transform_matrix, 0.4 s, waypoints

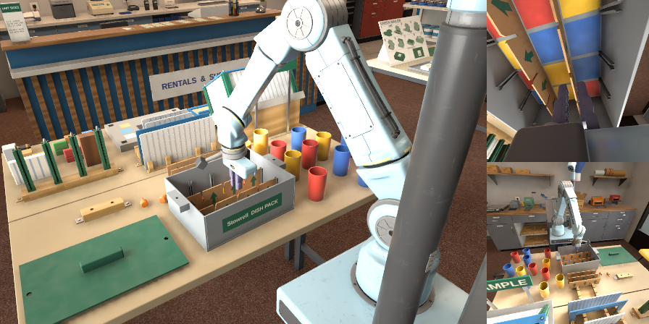R 496 124 116, 1 0 -100, -100 -6 -1, 13. Base. Camera -241 535 661, 75 -44 -50, -53 -85 -3
matrix: 0.059 -0.998 0.007 0.496 -0.998 -0.059 -0.002 0.124 0.002 -0.007 -1.000 0.116; gripper: 0.013
base: 0.000 0.000 0.000

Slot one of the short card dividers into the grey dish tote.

matrix: 0.058 -0.998 0.005 0.568 -0.998 -0.058 -0.002 0.123 0.002 -0.005 -1.000 0.154; gripper: 0.018
